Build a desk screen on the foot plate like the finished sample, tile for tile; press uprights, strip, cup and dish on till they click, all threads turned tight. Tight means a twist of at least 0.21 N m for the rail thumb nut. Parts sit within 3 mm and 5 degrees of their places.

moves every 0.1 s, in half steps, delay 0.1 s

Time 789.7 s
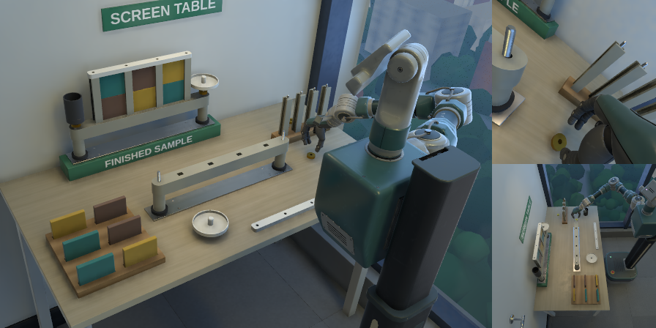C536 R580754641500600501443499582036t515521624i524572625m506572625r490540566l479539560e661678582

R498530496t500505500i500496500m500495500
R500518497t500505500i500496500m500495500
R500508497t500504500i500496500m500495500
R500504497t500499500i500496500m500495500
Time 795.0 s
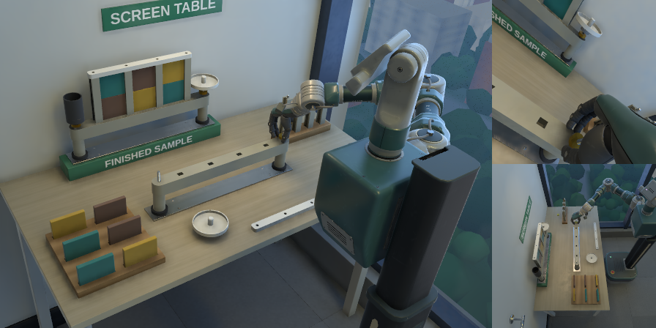C536 R547734619501600500443500582025t514524624i523565625m506565626r490543556l478542551e642673590

R559498495t500498500m500506500r500498504l500498504e557492482
R572500531t500499500m501505500l500499503
R564502564t500501500r500498506l500499504
R508504559m498487497r500500504
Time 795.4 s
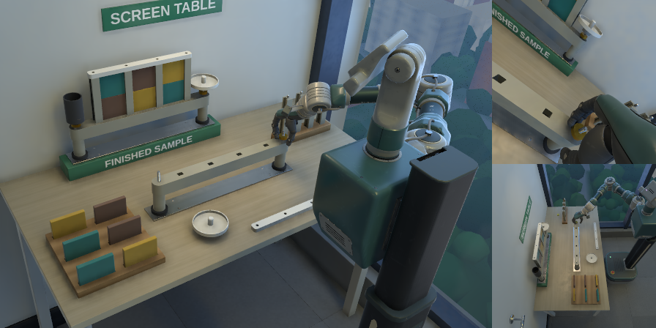C536 R551733616500600500441499581039t515521624i523570625m509581628r490542558l478541553e649672588

R445502528i498492499r500500504l501498504
R422498472i500498500m500499500r500500502
R450498430r500500502l501499503
R504496436t507506500i500501500r500500502
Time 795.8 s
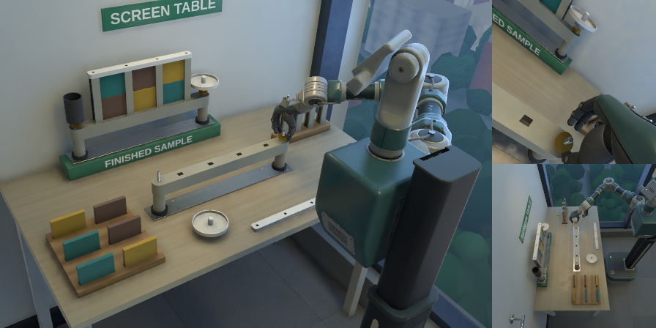C536 R549734624501600500443501582038t509517624i523570625m506570625r490541564l478539558e644673590

R556498478
R573500529t501501500r500499501
R562504560
R507504555i499495499m497486497e490494505
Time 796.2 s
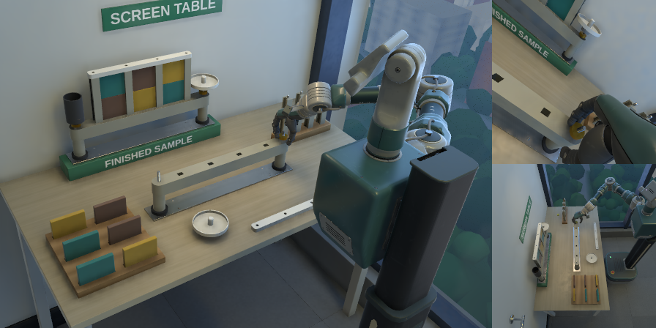C536 R551733616500600501442499581039t515523625i523571625m509582627r490541566l479539559e650673588

R444500525i498492499m499496499e439492522
R422498472i500498500m499500500
R452500431m500502500
R506498437
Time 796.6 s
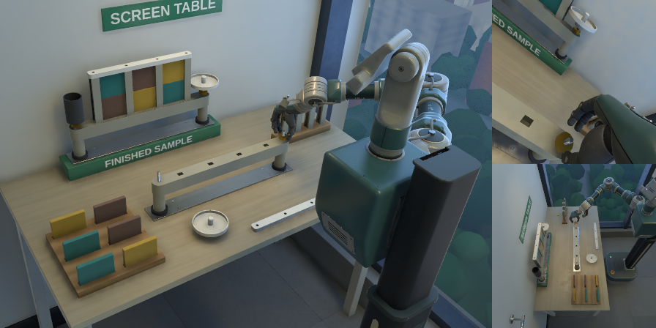C536 R549734624501600500443501582038t509517625i523570625m506570625r490540566l479539559e643672590

R557498479
R573500529
R562504560m499492499
R508504556m499486498
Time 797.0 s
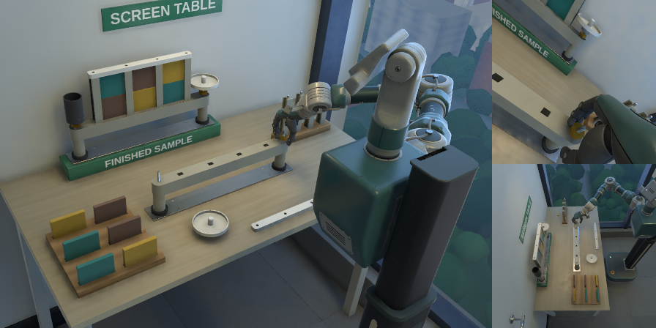C536 R553733618500600501442499581041t515523625i526575626m507582627r490540566l479539559e649672588

R446500526i498492499m500496500
R424498471i499498500m499500500
R450500430m500502500
R506498437i500501500
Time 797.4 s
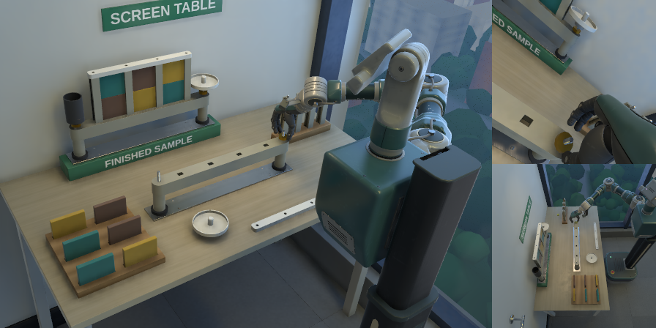C536 R549734624501600500443501582038t509517625i524570625m506570625r490540566l479539559e644672590

R557498479
R575500528
R562504560m498492499e542494484
R507504558m498486498e490494505
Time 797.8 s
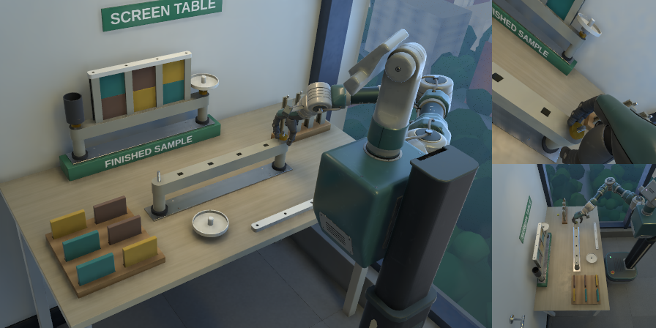C536 R553733618500600501442499581041t515523625i525575626m508582627r490540566l479539559e650673588

R445500528i498491499m499495499e439496522
R424500471501500499500i500498500m500499500
R452498428m500501500
R504498436m500502500
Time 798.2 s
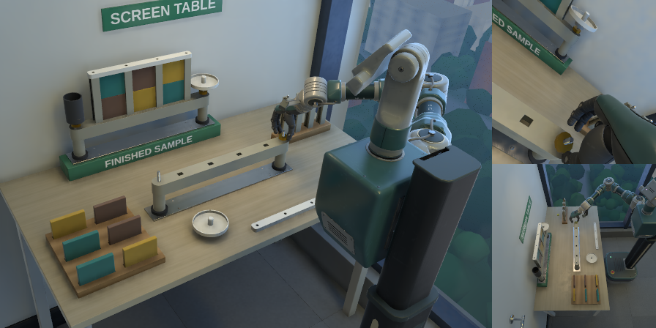C536 R551734625501600500443501582036t511519625i524570625m506569625r490540566l479539559e643672590

R557498479
R573500529
R563502561m498492499
R507504558i498496499m498486497
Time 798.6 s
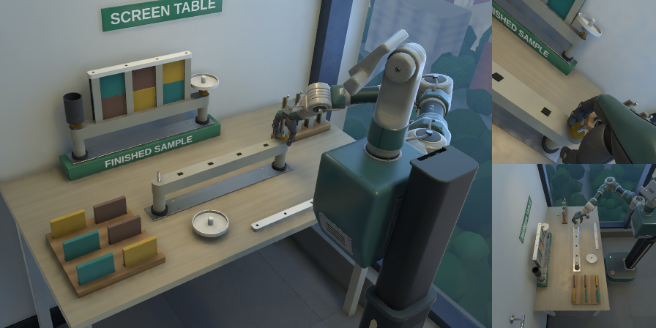C536 R553733618500600501441499581041t515522625i526575626m508582627r490540566l479539559e649672588

R446502526i497492499m500495499
R424500471i499498500m501500500
R446500429m500502501
R472496436i500501500
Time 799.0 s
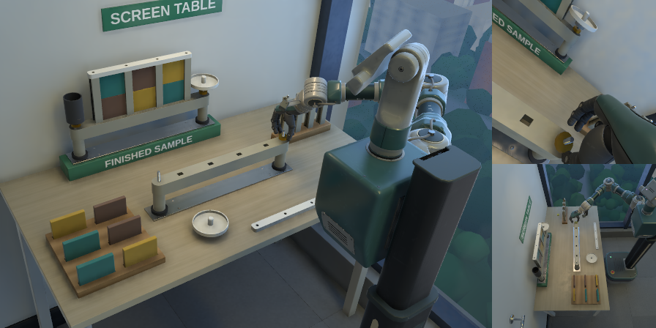C536 R549734624501600500443501582038t509517625i523570625m506569625r490540566l479539559e643672590

hold
hold
hold
R500500497
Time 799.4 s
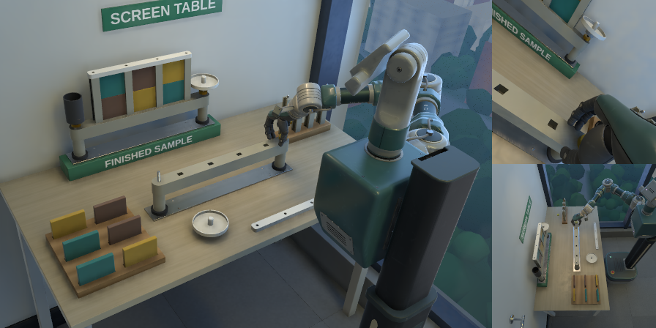C536 R545734616501600501443500582033t515522625i523571625m506571626r490540566l479539559e641673590

hold
hold
R500500497
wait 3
R532500497e532492492
R564498502
